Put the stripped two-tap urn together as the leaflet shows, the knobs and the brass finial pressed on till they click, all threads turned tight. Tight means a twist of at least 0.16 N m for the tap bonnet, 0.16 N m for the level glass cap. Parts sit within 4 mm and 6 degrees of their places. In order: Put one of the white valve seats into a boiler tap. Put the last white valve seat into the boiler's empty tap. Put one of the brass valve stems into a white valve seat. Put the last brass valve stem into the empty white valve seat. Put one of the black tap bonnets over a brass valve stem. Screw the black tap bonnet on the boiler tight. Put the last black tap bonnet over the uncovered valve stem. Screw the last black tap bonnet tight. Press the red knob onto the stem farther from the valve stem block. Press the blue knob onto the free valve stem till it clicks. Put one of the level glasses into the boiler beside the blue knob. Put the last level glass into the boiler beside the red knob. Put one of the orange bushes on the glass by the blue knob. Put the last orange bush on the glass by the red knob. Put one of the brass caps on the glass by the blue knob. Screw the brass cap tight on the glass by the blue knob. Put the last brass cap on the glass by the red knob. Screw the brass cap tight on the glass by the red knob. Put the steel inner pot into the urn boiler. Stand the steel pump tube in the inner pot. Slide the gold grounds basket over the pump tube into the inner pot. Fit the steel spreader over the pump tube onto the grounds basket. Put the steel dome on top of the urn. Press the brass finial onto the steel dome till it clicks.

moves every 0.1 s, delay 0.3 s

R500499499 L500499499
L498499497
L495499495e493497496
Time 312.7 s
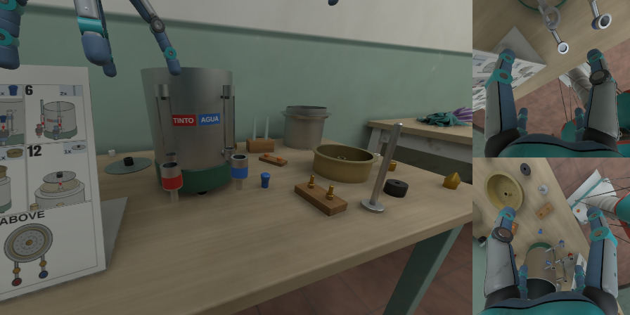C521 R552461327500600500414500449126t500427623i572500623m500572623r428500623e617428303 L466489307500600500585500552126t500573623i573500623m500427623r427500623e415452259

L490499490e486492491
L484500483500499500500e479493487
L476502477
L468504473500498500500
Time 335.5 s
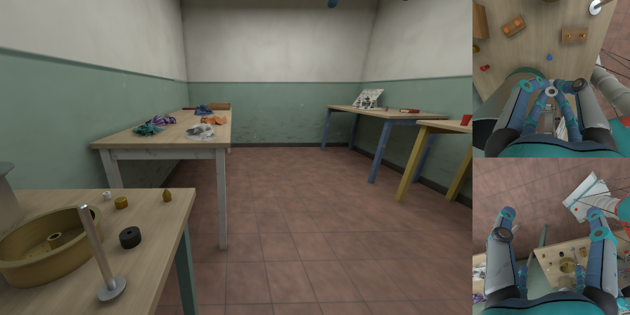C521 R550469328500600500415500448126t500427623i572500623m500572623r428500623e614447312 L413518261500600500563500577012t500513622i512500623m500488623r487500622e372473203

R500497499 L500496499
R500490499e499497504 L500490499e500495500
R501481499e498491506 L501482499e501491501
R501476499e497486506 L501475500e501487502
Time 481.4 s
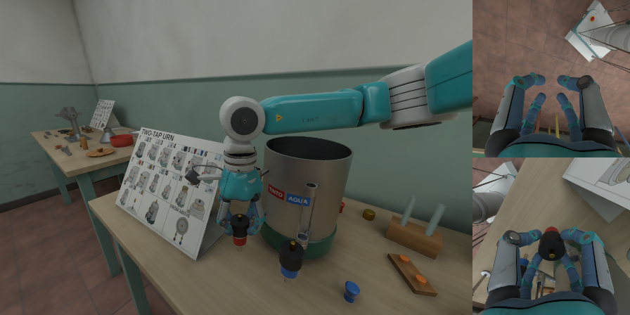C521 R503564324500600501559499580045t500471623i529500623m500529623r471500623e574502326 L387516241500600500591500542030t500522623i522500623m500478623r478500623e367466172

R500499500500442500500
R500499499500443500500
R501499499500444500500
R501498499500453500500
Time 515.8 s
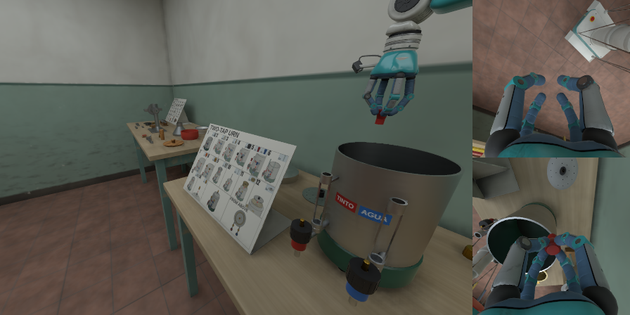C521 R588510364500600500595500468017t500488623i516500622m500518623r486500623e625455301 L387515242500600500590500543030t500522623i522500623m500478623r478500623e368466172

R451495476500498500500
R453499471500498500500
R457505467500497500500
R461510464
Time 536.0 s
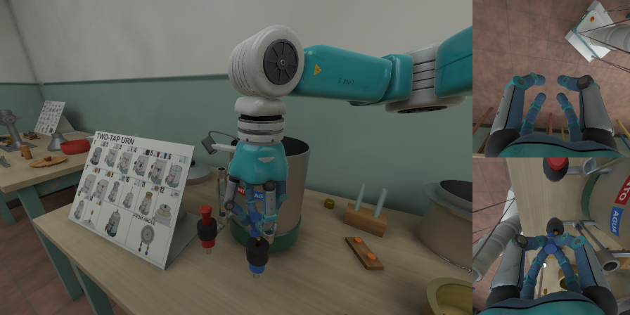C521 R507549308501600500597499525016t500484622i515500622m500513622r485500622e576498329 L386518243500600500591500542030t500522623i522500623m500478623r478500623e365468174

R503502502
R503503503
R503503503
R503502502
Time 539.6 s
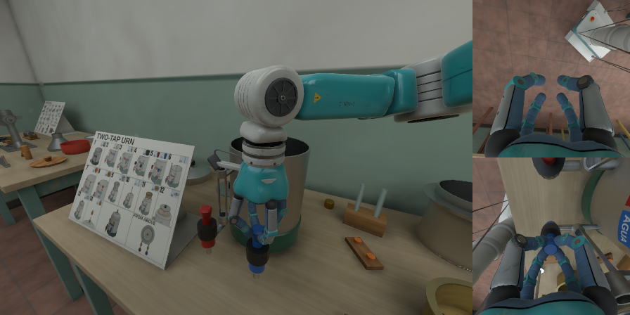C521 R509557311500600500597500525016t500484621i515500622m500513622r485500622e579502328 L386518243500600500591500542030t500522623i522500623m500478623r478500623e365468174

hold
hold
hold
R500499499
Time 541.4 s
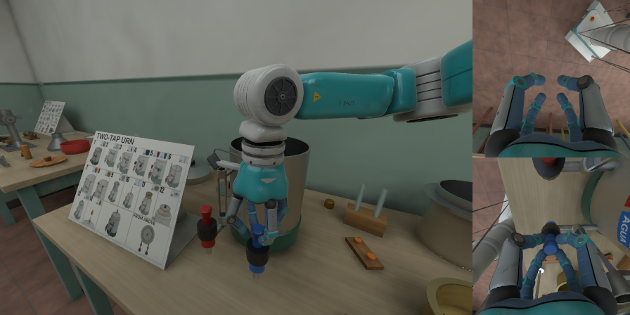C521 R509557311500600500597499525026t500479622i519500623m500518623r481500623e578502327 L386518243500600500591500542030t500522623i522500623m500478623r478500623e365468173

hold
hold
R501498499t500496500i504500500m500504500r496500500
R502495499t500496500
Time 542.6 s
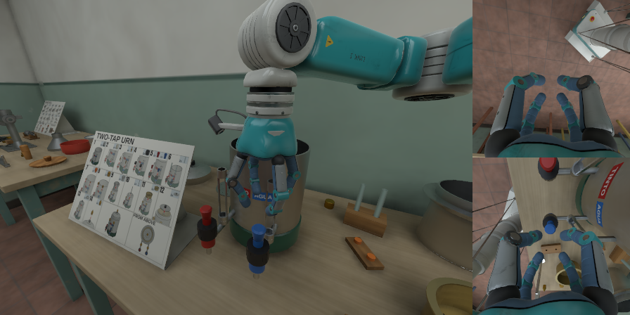C521 R510539311500600500597500524041t500473623i527500623m500527623r473500623e579493330 L386518243500600500591500542030t500522623i522500623m500478623r478500623e365468174

R532480512
R538486516500502500500
R542492519500502500500
R543499523500502500500
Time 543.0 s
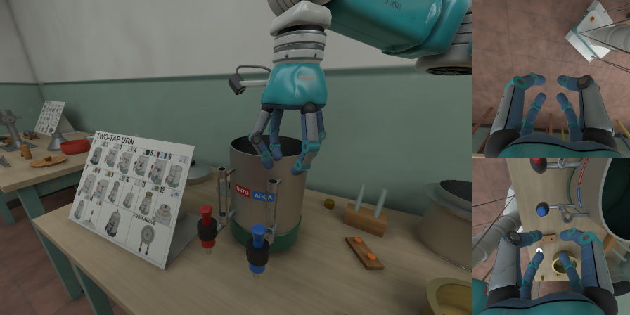C521 R520525313500600500597500523041t500473623i527500623m500527623r473500623e587483329 L386518243500600500591500542030t500522623i522500623m500478623r478500623e365468174

R546505527500503500500
R550509531500503500500
R549513532500503500500
R548516533500503500500
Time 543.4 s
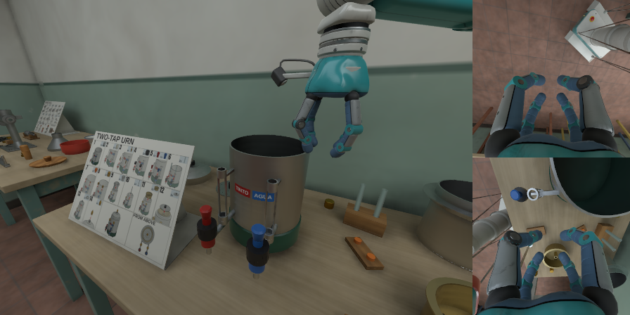C521 R538523323500600500598500520042t500473623i527500623m500527623r473500623e607475319 L386518243500600500591500542030t500522623i522500623m500478623r478500623e365468174

R547518534500503500500
R546521535500503500500
R545523535501502500500
R544525534501502500500
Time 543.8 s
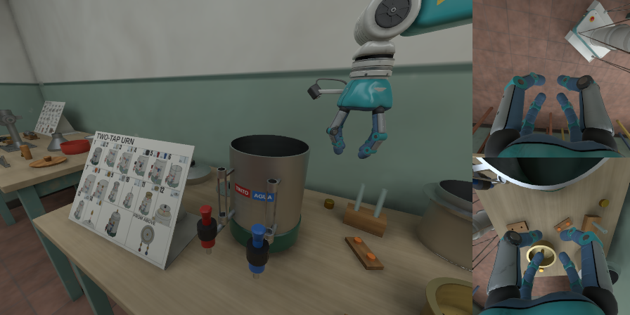C521 R560530337500600499599500515042t500473623i527500623m500527623r473500623e622465304 L386518243500600500591500542030t500522623i522500623m500478623r478500623e365468174

R541526533
R537527531500501500500
R531525526
R526524521501501499500e496515508
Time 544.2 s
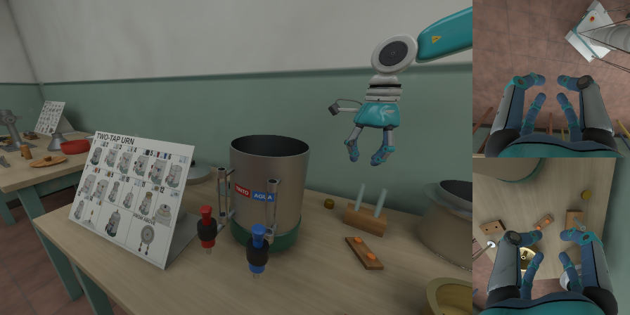C521 R583542354500600499599500511042t500473623i527500623m500527623r473500623e625465301 L386518243500600500591500542030t500522623i522500623m500478623r478500623e365468174

R518522515
R511519510
R506514504
R502508501
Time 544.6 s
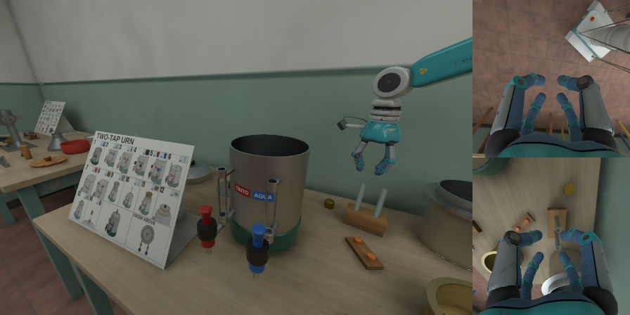C521 R594552363500600499599500510042t500473623i527500623m500527623r473500623e624471303 L386518243500600500591500542030t500522623i522500623m500478623r478500623e365467173

R500503500
hold
hold
hold
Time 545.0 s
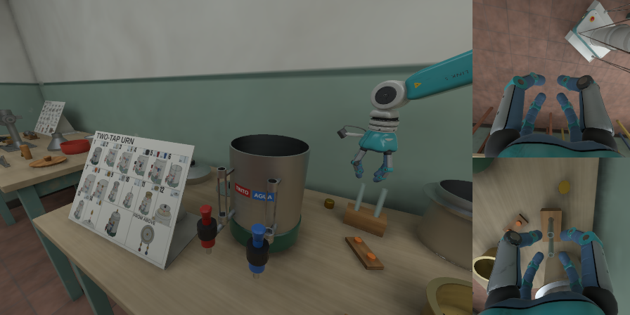C521 R596558365501600500599500510042t500473623i527500623m500527623r473500623e623475305 L386517243500600500591500542030t500522623i522500623m500478623r478500623e365467173

hold
R499503500500500501500t500505500i496500500m500496500r504500500
R498508500
R498514500m500496500
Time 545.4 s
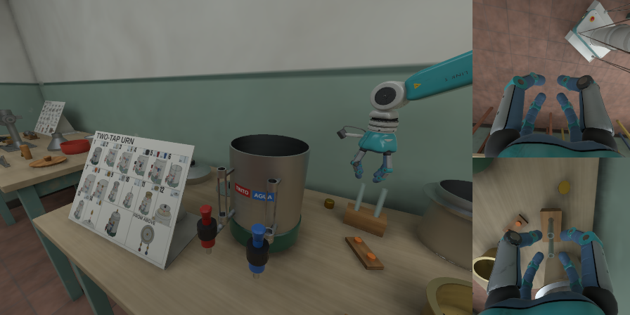C521 R596558365501600500599499510042t500473623i527500623m500527623r473500623e623475305 L386517243500600500591500542030t500522623i522500623m500478623r478500623e365467174

R498516500t500505500i496500500m500495500r504500500
R499512499i496500500r504500500
R500507499t500504500i496500500m500495500r504500500
Rt500505500i496500500m500495500r504500500
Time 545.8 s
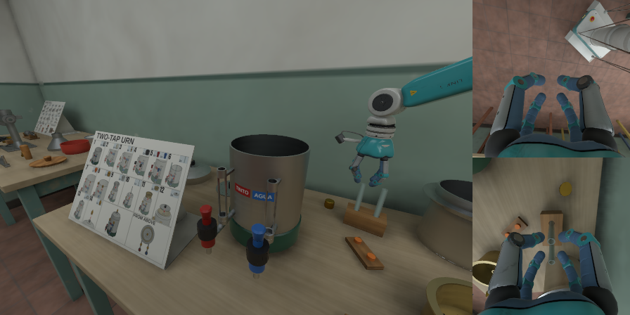C521 R595563365500600500599500510033t500477623i524500623m500523623r476500623e622478306 L386517243500600500591500542030t500522623i522500623m500478623r478500623e365467174

R500500499i496500500m500495500r504500500
Rt500505500i496500500m500495500r504500500
Rt500505500i496500500m500495500r504500500
R500499500t500505500i496500500m500495500r504500500
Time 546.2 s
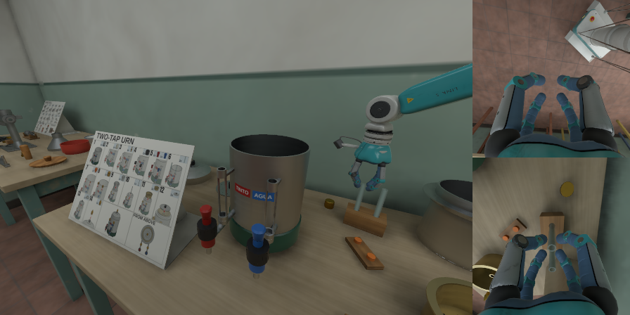C521 R595566365500600500599500510022t500483623i519500623m500518623r481500623e622480307 L386517243500600500591500542030t500522623i522500623m500478623r478500623e365467174

Rt500505500i496500500m500495500r504500500
Rt500499500i496500500m500499500r505500500
Rt500499499i495500500r505500500
Ri495500500r505500500
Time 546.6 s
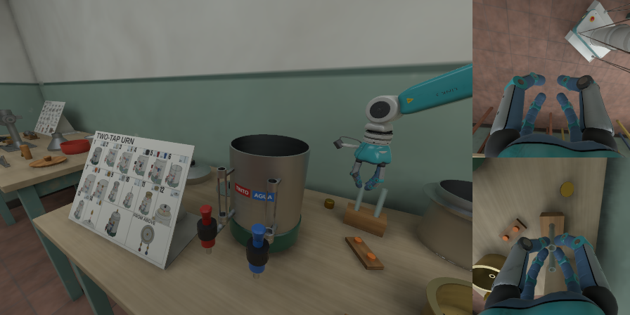C521 R595566365500600500599500510012t500489623i515500623m500513624r485500623e622480307 L386517243500600500591500542030t500522623i522500623m500478623r478500623e365467174

Rt500507497i492500496m500490495r508500496
Rt500518490i477500483m500474483r523500483
Rt500526482i465500469m500463469r535500469
R500498499t500527478i464500465m500462464r536500465
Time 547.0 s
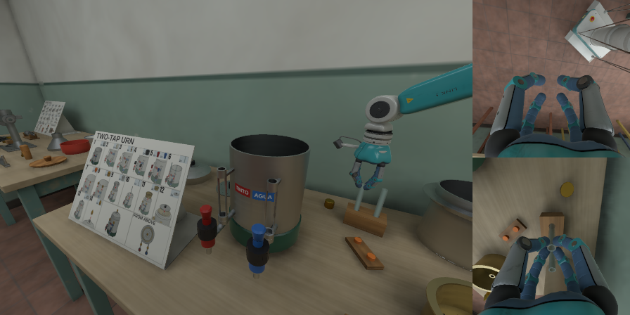C521 R595566365500600500599500510011t500488623i512500624m500513623r489500624e622480307 L386517243500600500591500542030t500522623i522500623m500478623r478500623e365467174

R500494499i464500466m500462465r536500466
R501489500i465500467r535500467
R501480500t500526479
R500472499
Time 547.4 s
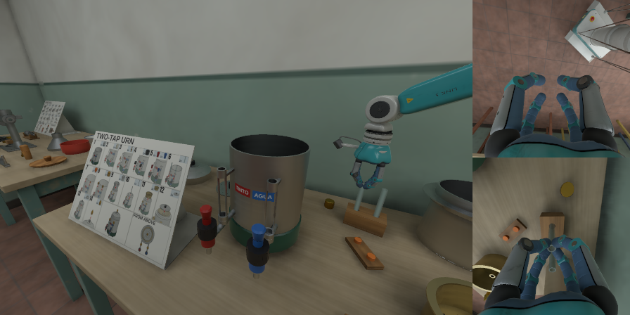C521 R594566365500600500599500510007t500491622i510500622m500511623r490500622e622480307 L386517243500600500591500542030t500522623i522500623m500478623r478500623e365467174

R499468498
R496467496
R490466490
R483467484
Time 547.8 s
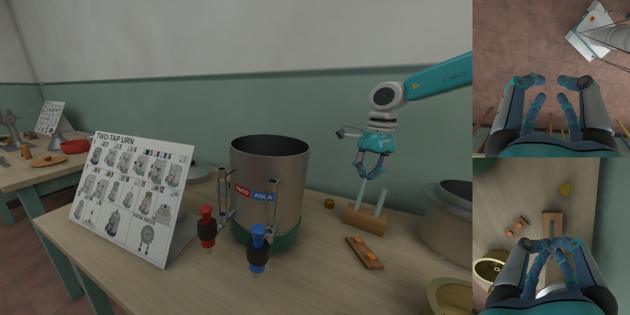C521 R594557365500600500599500510007t500491622i510500622m500511623r490500622e623476305 L386517243500600500591500542030t500522623i522500623m500478623r478500623e365467173

R474466477
R467465473
R463466470
R460468469500499500500
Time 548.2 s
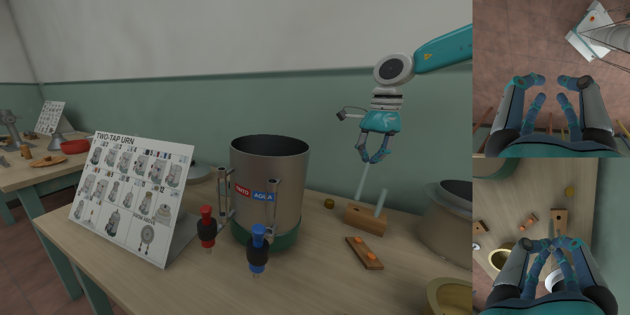C521 R588542360500600500599500510007t500491622i510500622m500511623r490500622e624467302 L386517243500600500591500542030t500522623i522500623m500478623r478500623e365467174

R458469468
R457470469499499500500i465500469
R455471470
R455473472
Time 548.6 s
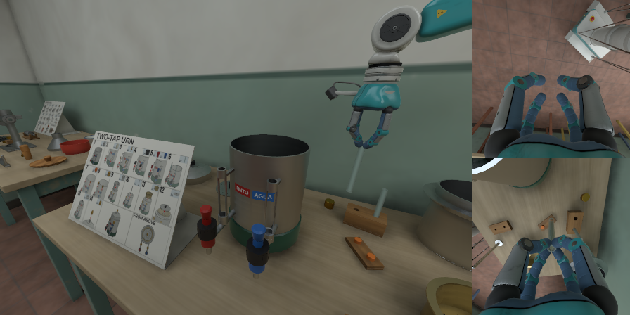C521 R571528347500600501599500511007t500491622i510500622m500511623r490500622e624460300 L386517243500600500591500542030t500522623i522500623m500478623r478500623e365468174

R453473472500499500500e476514529
R452474473500498500500e468514533
R452474474
R451475475
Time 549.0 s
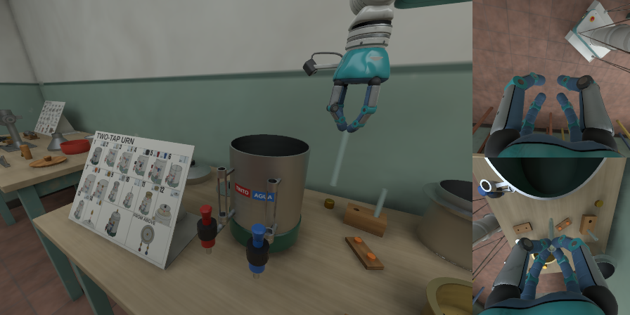C521 R551516334500600500599500512007t500491622i510500622m500511623r490500622e620464307 L386517243500600500591500542030t500522623i522500623m500478623r478500623e365467174

R450476476e446498530
R449477477500499500500e446483523
R450479480e447477516
R452481483t500527478i465501469m500462464r535501468e451476510
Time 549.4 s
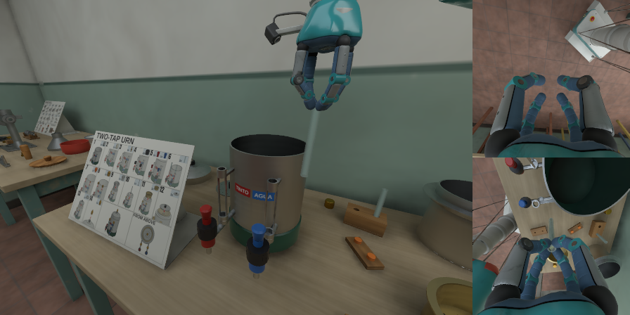C521 R529505323500600500599500513007t500491622i510500622m500511623r490500622e602470322 L386517243500600500591500542030t500522623i522500623m500478623r478500623e365467173

R458484487e455480505
R463486490
R470491492
R477495495e477493499
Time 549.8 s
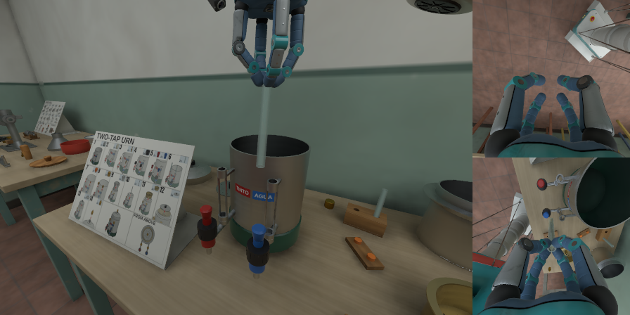C521 R507497316500600500599500514007t500491622i510500622m500511623r490500622e578461330 L386518243500600500591500542030t500522623i522500623m500478623r478500623e365468174

R485498497e487491498
R491499498e493492498
R497500499
Ri466501469m500462463r535501468
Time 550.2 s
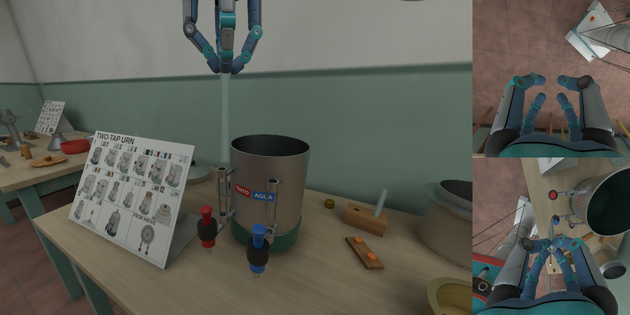C521 R495494313500600500599500514007t500491622i510500622m500511623r490500622e563456331 L386518243500600500591500542030t500522623i522500623m500478623r478500623e365468174

Ri466501470r535501469
hold
B500500501
B500500508
B499500521
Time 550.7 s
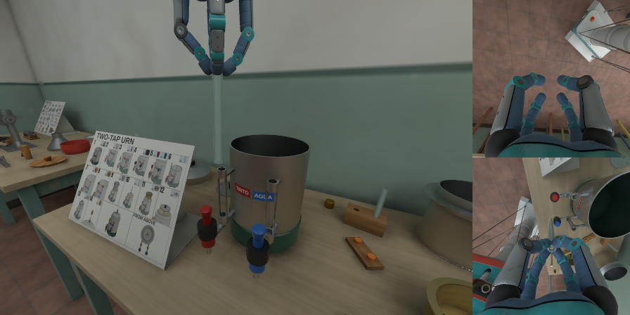C521 R493495313500600500599500514007t500491622i510500622m500511623r490500622e562455330 L386518243500600500591500542030t500522623i522500623m500478623r478500623e365468173

R500498499 B499500538
R500498497500499500500i466501470r535501469 L500498497 B498501550
R499499499i466501470r535501469 L500499498 B498503560
R499499500i466501471r535501469 B498505567
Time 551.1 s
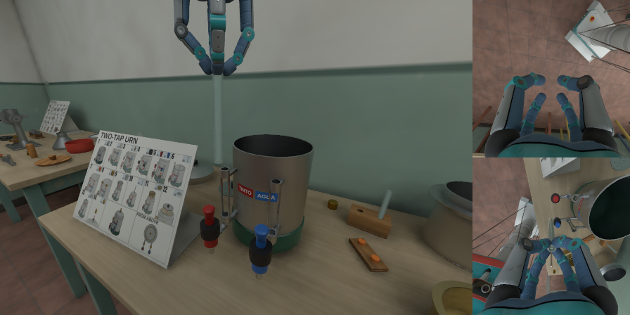C521 R493494313500600500599500516007t500491622i510500622m500511623r490500622e562454331 L388517240500600500590500544030t500522623i522500623m500478623r478500623e369466170

Ri466501471r534501469 B498506572
Ri466501471r534501469 L500499499 B498509570
Ri466501470r534501469 B498511566
Rt500527477i466501470r534501469 B498513557
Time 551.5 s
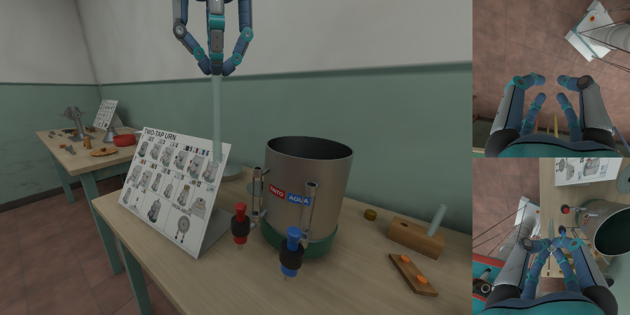C521 R492493311500600500598500518007t500491622i510500622m500511623r490500622e560453330 L387516238500600500589500545030t500522623i522500623m500478623r478500623e368466168

R500499500i466502470r534501469 B497515545
Ri466502470r534502469 B497517529
Ri466502470r534502469 L501498500 B497519517
Ri466502471r534502470 L500498500 B500520505
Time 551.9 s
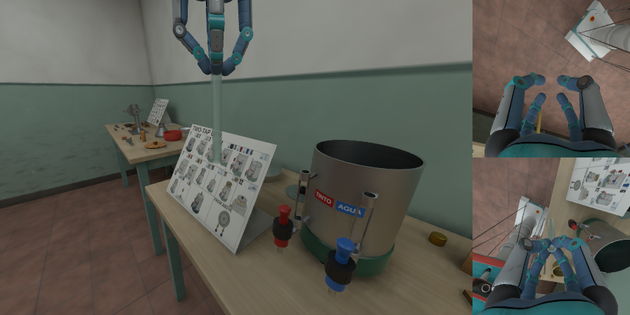C520 R493491311500600500598500518007t500491622i510500622m500511623r490500622e561451330 L388514237500600500589500545030t500522623i522500623m500478623r478500623e370464167

Ri466502471r534502470 B511520501
R500499500i466502471r534502469 B527521492
Ri466502471m500461462r534502469 B540519481
R499501506i466502471r534502469 L499501506 B548518479
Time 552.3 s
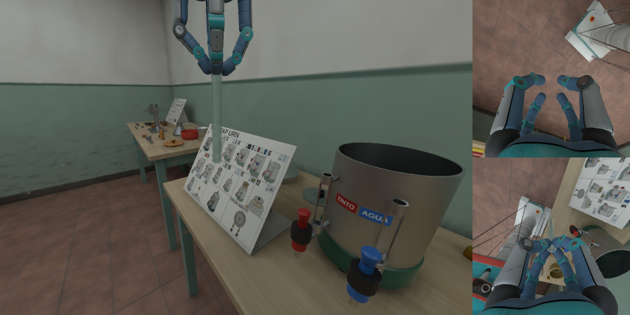C521 R493492314500600500599500517007t500491621i510500622m500511623r490500622e561453332 L387515241500600500590500544030t500522623i522500623m500478623r478500623e368465171

Ri466502471r534502469 B549517478
Ri466502471r534502469 B547516478
Ri466502471r534502469 B540516477
Ri466502471r534502470 B528515477
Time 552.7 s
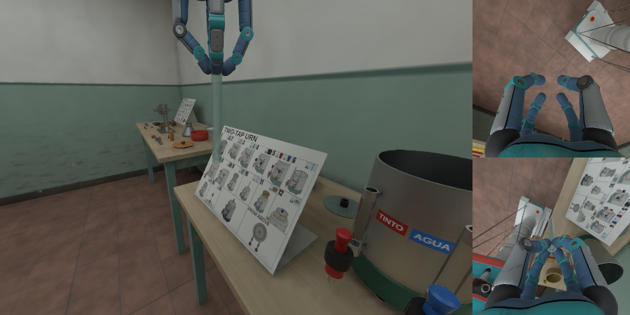C521 R490495321500600500599500516007t500491622i510500622m500511623r490500622e558455340 L384518249500600500590500543030t500522623i522500623m500478623r478500623e363468181

Ri466502471r534502470
Ri466502471r534502470 B503515472
Ri466502472r534502470 B500514480
Ri466502472r534502470 B498513477
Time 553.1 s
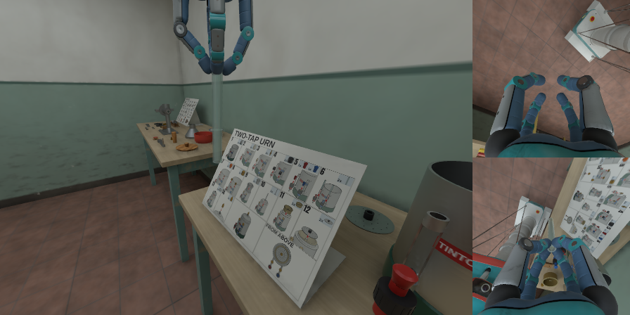C522 R493493315500600500599500514007t500491622i510500622m500511623r490500622e563452330 L386516245500600500591500542030t500522623i522500623m500478623r478500623e365465175

R499500503500501500500i466502471r534502470 B497512468
Ri466502471r534502470 L500499501 B497511463
Ri466502471r534502470 B497510458
Ri466502471r534502470 B497508450
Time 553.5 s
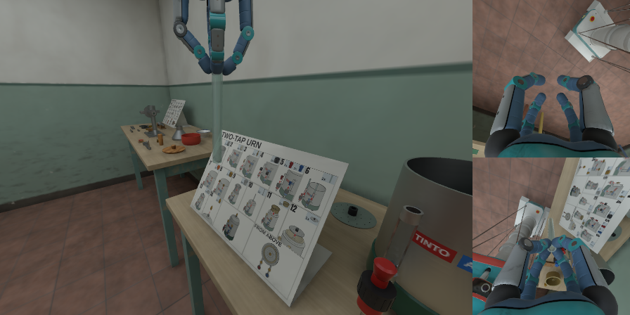C521 R495492313500600500599500513007t500491622i510500622m500511623r490500622e564453329 L386516245500600500591500540030t500522623i522500623m500478623r478500623e365466177

Ri466502471r534502470 L500499501 B497507442
Ri466502471m500461461r534502470 L501499501 B497505435
Ri466502471r534502470 B497504430
R501499499i466503471r534502470 B497501427
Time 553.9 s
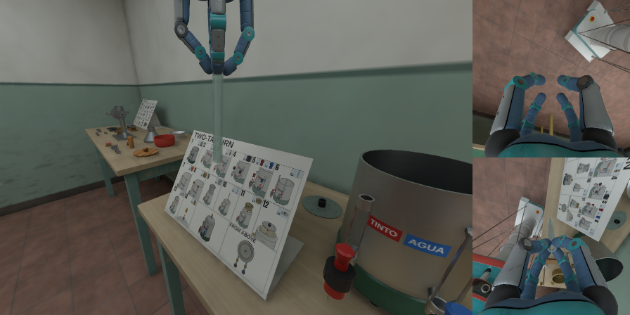C521 R498491313499600500599500513007t500491622i510500622m500511623r490500622e567452329 L389515244500600500591500541030t500522623i522500623m500478623r478500623e368465175

Ri466503471r534503470 L500499500 B498499424
Ri466503471r534503470 B498497422
Ri466503471r534503470 B498494419
Ri466503472r534503471 L501498500 B499492420
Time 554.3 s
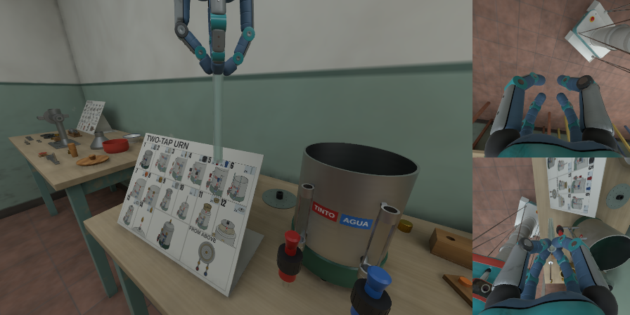C521 R499487315499600500599500512007t500491622i510500622m500511623r490500622e568448330 L390511247500600500591500540030t500522623i522500623m500478623r478500623e368461178

Ri466503472r534503471 B499489421
Ri466503472r534503471 B499487423
Ri466503472r534503471 B499484428
Ri466503472r534503471 B499481432
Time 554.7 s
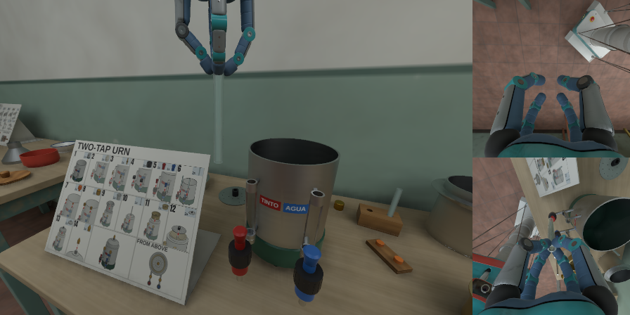C521 R498491314499600500599501511007t500491622i510500622m500511623r490500622e567452329 L388515248500600500592500539030t500522623i522500623m500478623r478500623e365465180

Ri466503472r534503471 B499479439
Ri466503472r534503471 B498477446
Ri467503472r534503471 B498475452
Ri467503472r534503471 B498473457
